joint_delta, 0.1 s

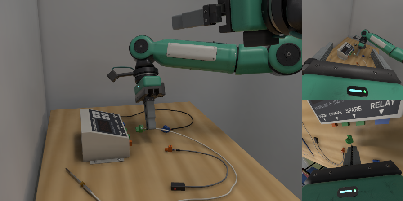R joints 18 -8 26 80 12 -104 -24, 553 -250 897, 0 48 -88, 6 -88 -48, 3. L joints 5 2 -2 116 70 -75 126, 532 54 1189, 36 -91 -18, -93 -37 0, 110. Torso joints 892. Camera 742 556 1225, -22 -93 -30, -97 23 1

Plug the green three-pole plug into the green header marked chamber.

R537513573408601473471497
